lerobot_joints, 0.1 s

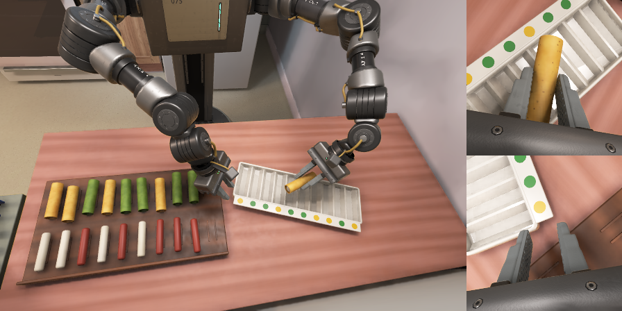R joints 108 4 -123 66 -35 23 -71, 702 5 82, 27 42 -87, 84 -54 0, 30. L joints 109 26 -131 59 -30 49 -105, 719 228 101, 15 -55 -82, -96 -27 0, 27. Torso joints 655. Base. Camera 932 -93 725, -46 19 -87, 21 97 10
{"right_j1.pos": 108.0, "right_j2.pos": 4.2, "right_j3.pos": -123.0, "right_j4.pos": 65.5, "right_j5.pos": -35.3, "right_j6.pos": 22.9, "right_j7.pos": -70.6, "right_grip.pos": 27, "left_j1.pos": 109.0, "left_j2.pos": 25.9, "left_j3.pos": -131.3, "left_j4.pos": 59.2, "left_j5.pos": -29.6, "left_j6.pos": 48.7, "left_j7.pos": -104.6, "left_grip.pos": 24, "t1.pos": 654.5, "forward.pos": 0.0, "left.pos": 0.0, "turn_left.pos": 0.0}

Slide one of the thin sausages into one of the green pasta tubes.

{"right_j1.pos": 107.7, "right_j2.pos": 5.5, "right_j3.pos": -121.3, "right_j4.pos": 67.0, "right_j5.pos": -40.4, "right_j6.pos": 14.5, "right_j7.pos": -58.9, "right_grip.pos": 27, "left_j1.pos": 108.7, "left_j2.pos": 29.4, "left_j3.pos": -129.5, "left_j4.pos": 56.5, "left_j5.pos": -32.4, "left_j6.pos": 42.1, "left_j7.pos": -96.8, "left_grip.pos": 21, "t1.pos": 654.5, "forward.pos": 0.0, "left.pos": 0.0, "turn_left.pos": 0.0}
